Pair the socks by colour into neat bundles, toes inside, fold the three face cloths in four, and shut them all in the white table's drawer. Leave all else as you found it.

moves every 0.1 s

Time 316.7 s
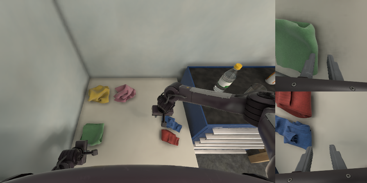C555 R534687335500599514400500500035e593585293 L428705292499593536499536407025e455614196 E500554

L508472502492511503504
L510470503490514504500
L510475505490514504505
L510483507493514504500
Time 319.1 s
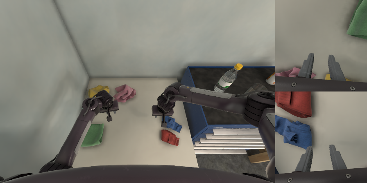C555 R534687335500599514400500500035e593585292 L459690342499599514402501482030e436624249 E500554

hold
L499499499500500500500
hold
R495499504501498500500 L495499500501501500500
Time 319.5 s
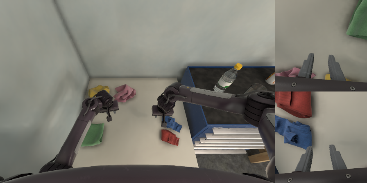C555 R534687335500599514400500499035e593585293 L459690342499599514402501482030e436624250 E500554

R487498511504493500500 L486496499504504500500
R482496515506489501497 L478494498505505501500
R480495515506489501500 L476494499506505501500
R479496516506489501500 L477494499506506501500
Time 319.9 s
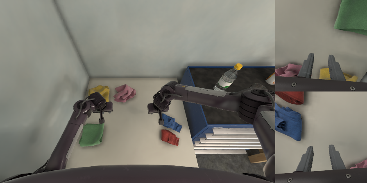C555 R526686342496598522401500484032e590585295 L450688342499598522401501490030e430624246 E500554

R480497516506489501500 L478493499506506501500
R481496516506489501500 L478493499505505502500
R481496516506489501500e487495509 L478494499505505502500
R485497512504491501500e489496507 L483495499504504501500
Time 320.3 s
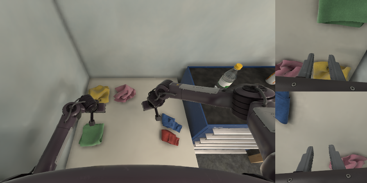C555 R518685349491595529405500467032e585583298 L440686342499596529400499498030e424623241 E500554

R493498505502495500497 L492497499502502500500
R499499500501499500497 L499499499501501500500
R502499498500500501497 L501499499
R502499498500500501497
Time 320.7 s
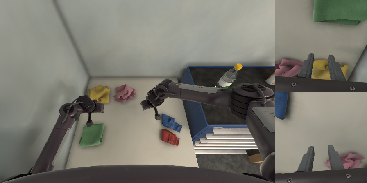C555 R517685350489595529406500465029e584583298 L439685342499595531400499500030e422623240 E500554

hold
hold
hold
hold
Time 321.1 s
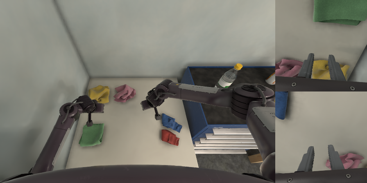C555 R517685350489595529406500465029e585583298 L439685342499595530400499500030e422623240 E500554

hold
L501500499
hold
L501499499
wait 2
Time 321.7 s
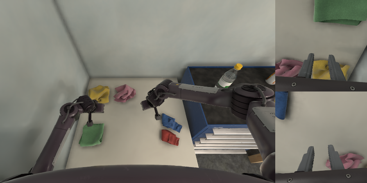C555 R517685350489595529406500465029e584583298 L439685342499595530400499500030e422623240 E500554

B501500500
B507500500
B517500500
B528500500
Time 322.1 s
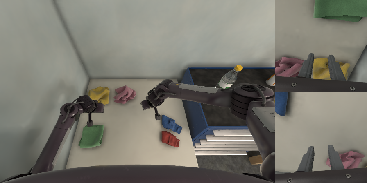C555 R517684351489595530406500465029e584584299 L439685344499595531400499500030e422623241 E500554

B535500501
B536500501
B531500500
B522500500
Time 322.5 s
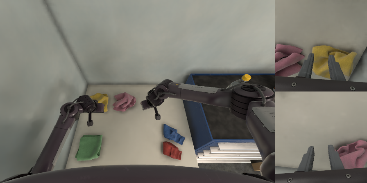C555 R517685349489595529406500465029e584583294 L439686341499595530400499500030e422623236 E500554

B511500500
hold
hold
hold
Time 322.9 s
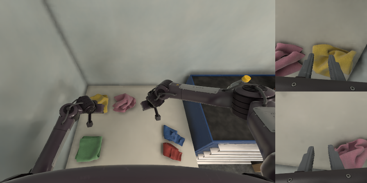C555 R517684350489595530406500465029e585583299 L439685342499595531400499500030e422623240 E500554

hold
hold
hold
hold
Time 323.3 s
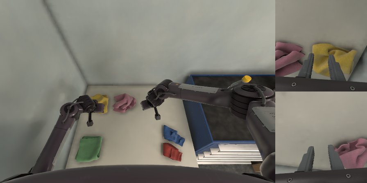C555 R517685350489595529406500465029e584583298 L439686342499595530400499500030e422623239 E500554

hold
hold
R490495508499498500503 L506495501498504500500
R480492518498495499504 L511492505496507500500
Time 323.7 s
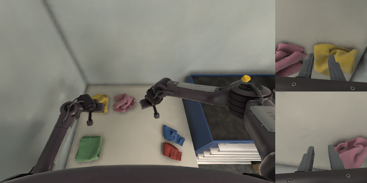C555 R514683353489595528407500463029e582583300 L441684343501596529400499504030e423623242 E500554

R475491522498494499500 L512490507496508500500
R476492521498495499506 L511490506496509501500
R476490520498495499500 L512489504496509501500
R476489519498494499500 L513489503496508500500
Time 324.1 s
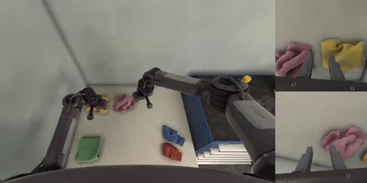C555 R503680362488596524411500455035e568582303 L446680345503597522401499517030e431624248 E500554

R477490519498494499500 L513490503495509500500
R479491518498495499500 L511490504496508501500
R488493511 L507494503498505501500
R497497502
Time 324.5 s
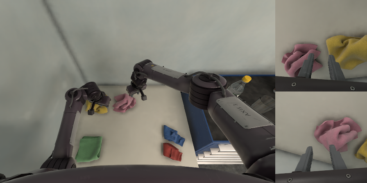C555 R496677368488597520413500450035e553579305 L450677347504598517404500526030e438624254 E500554

hold
hold
hold
L501499499
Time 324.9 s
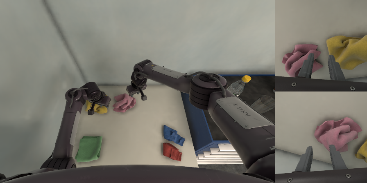C555 R496677369488597521413500450035e552579305 L450677347504598517403500526030e437624254 E500554

R500501499 L501501499
R500507499e495506500 L501507499e501507505
R501515498e496514501 L500515499e501516505
R501521498e496521500 L500521499e500520504
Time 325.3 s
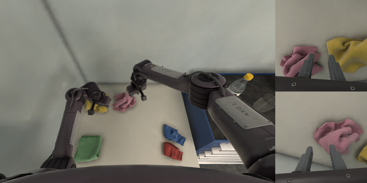C555 R496677369488597521413500450035e552578306 L450677347504598517403500526030e437622255 E500554

R502524499e494524498 L501524499500500500500e496519503
R501523498e494524498 L501524498e496519503
R501520498e495522499 L500520499e498519503
R501518498e496520500 L501518499e500519504
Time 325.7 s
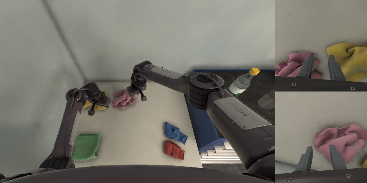C555 R496679369488597521413500450035e551579305 L450679347504598517403500526030e436622254 E500554

R501519498e496520500 L501519499e500519504
R501517499e497520500 L501518499e501520504
R501512499e499518501 L501512499e505519504
R502505499 L501504499
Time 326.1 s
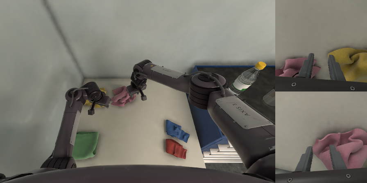C555 R496677369488597521413500450035e552578305 L450677347504598517403500526030e438623255 E500554

hold
L501499498
hold
R500499498
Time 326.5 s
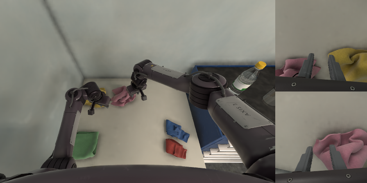C555 R496677369488597521413500450035e552579306 L450677347504598517403500526030e438624255 E500554

R500500499
R502502502500505500500
R503505504500510500497
R502508504499512499500
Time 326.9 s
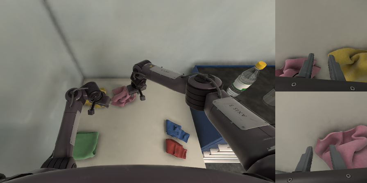C555 R496679370490597521409500459035e549580305 L450677347504598517403500526030e437624255 E500554

R502509503499512499500
R502509501500511500495
R502510500500509500500
R502511499500505500500
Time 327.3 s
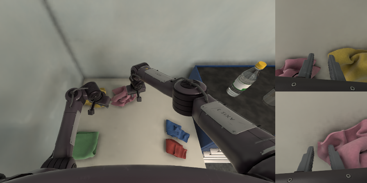C555 R496684372494598521404500473030e539582302 L450677347504598517403500526030e438624254 E500554

R502511497
R502507497
Re489501495
hold
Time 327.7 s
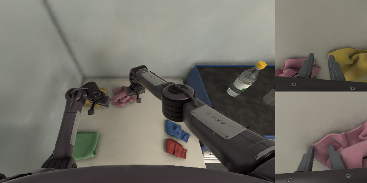C555 R496687372494597522404500473030e531584298 L450677347504598517403500526030e438623255 E500554

hold
hold
hold
R499499499502500501500
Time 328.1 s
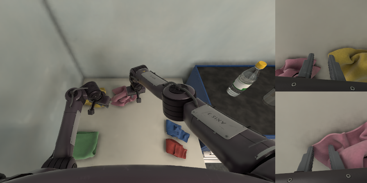C555 R496687373494597522404500473030e531584298 L450677347504598517403500526030e438624255 E500554

R501503497501500500500e499504496
R504504494e498504497
R506503492498501499500e499502498
Re500500500
